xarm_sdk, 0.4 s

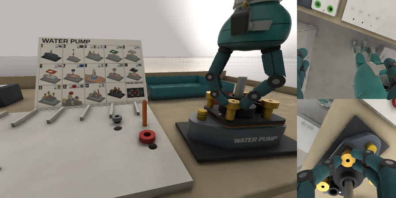R 310 -297 113, -1 0 -100, 94 33 -1, 15, tips 0 -16 145, 12 15 146, -12 17 146. L 344 275 398, 0 0 -100, 0 -100 0, 126, tips 0 75 145, 12 -74 147, -12 -74 147. Base. Head -29 18. Camera 190 -45 188, 83 -45 -31, -48 -88 0
right.set_servo_cartesian([310.1, -296.7, 112.9, -179.7, -0.1, 109.1])
right.set_gripper_position(101)
right.move_thumb(0.0, -16.1, 144.7)
right.move_index(11.5, 15.4, 145.8)
right.move_middle(-11.5, 16.5, 146.3)
left.set_servo_cartesian([343.7, 275.4, 397.7, 180.0, 0.0, 0.1])
left.set_gripper_position(850)
left.move_thumb(0.0, 75.1, 145.4)
left.move_index(11.5, -74.1, 146.5)
left.move_middle(-11.5, -74.1, 146.5)
base.move(0.0, 0.0, 0.0)
head.move(-28.6, 18.3)

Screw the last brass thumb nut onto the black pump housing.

right.set_servo_cartesian([310.4, -295.8, 112.8, -180.0, 0.2, 56.3])
right.set_gripper_position(0)
right.move_thumb(0.0, -2.2, 138.8)
right.move_index(11.5, 4.4, 141.8)
right.move_middle(-11.5, 4.6, 142.4)
base.move(0.1, 0.0, 0.0)
head.move(-28.4, 18.2)
